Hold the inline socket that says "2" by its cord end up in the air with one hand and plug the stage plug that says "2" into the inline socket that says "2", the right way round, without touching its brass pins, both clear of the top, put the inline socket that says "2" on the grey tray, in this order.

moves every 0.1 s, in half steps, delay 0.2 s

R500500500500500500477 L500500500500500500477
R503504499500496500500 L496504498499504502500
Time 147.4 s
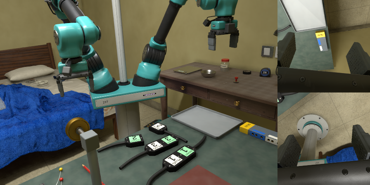C521 R440567436500600501404500472094 L587545486500600500596500528094

R509510500499490497500 L489510495499512502500
R519520498496478494500 L477520489497526505500
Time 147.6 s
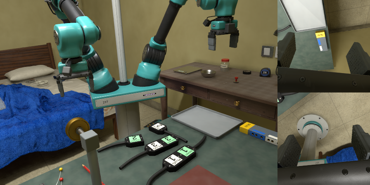C521 R440568436500600501404500471084 L587545486500600499596500527086

R529532496494466490500 L464530482496540509500
R539544497492456489500 L453542477495550511500
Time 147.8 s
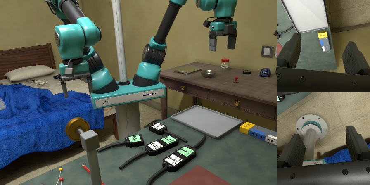C521 R442570436502600500407502464071 L584547485498600499598502518071

R546550496493450488500 L443550475492558512500
R551554496491448487500 L440554473491562514500
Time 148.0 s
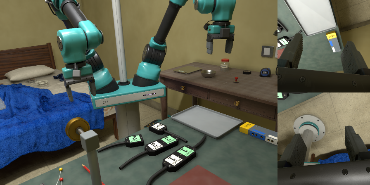C521 R446574436506600497414504449071 L579551482494600498600506500071

R551554496491448487500 L440554473493562514500
R550556498492446485500 L438554472493562514500
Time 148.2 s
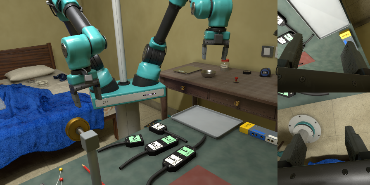C521 R451580435512599496426506433071 L573557480488599497597511476071

R548554497492448485500 L440552473493560514500
R551554496491448487500 L440554473491562514500
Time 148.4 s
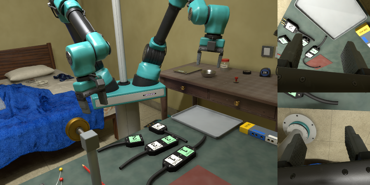C521 R457586435518598497442508419071 L566563477482598498588515454071

R550554498491448487500 L442552474491562514500
R550556498492446485500 L440554473493562514500
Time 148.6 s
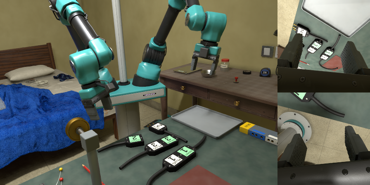C521 R462592435524597497459508409071 L560569474477597499574517435071

R548556497492446485500 L439554475493562514500
R546552498491448487500 L439554475493562514500
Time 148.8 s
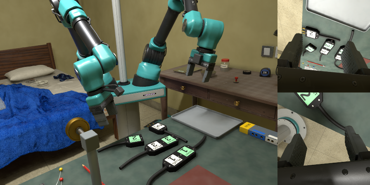C521 R468598434529596500478507403071 L553575471473596503556518419071

R540544500491452487500 L441552476493562514500
R533534501494462490500 L442554474491562514500
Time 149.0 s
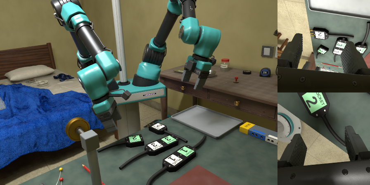C521 R473604434534594503498504400071 L547581468469595507535519408071

R521522499496476494500 L442554474491562514500
R511512501497488496500 L441554476493562514500
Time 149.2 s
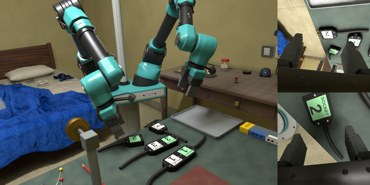C521 R477608434537593506513501401071 L540587465466593512511517402071

L441554476493564514500
R500500500 L443552475491562514500
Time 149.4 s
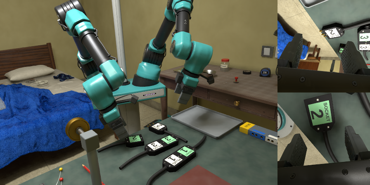C521 R478609434538592507518500402071 L534593462465592518487514402071

L443554475493562514500
L447550476493558514500
